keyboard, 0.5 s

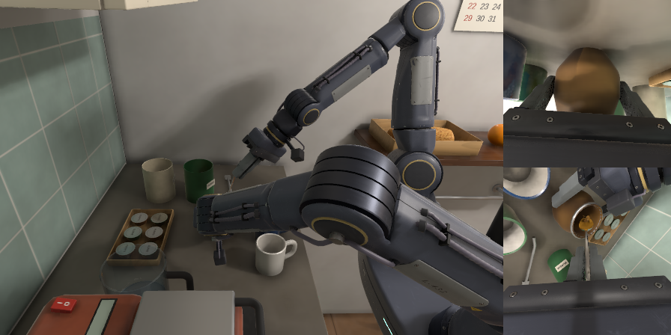R -18 392 684, -64 76 -9, -57 -55 -61, 7. L -64 513 648, -2 65 76, -100 0 -3, 90. Camera 563, 2 48 88, 100 -3 0

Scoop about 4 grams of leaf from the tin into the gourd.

R> d2 r20 w2 k5 e8 l3 x6 L> x8
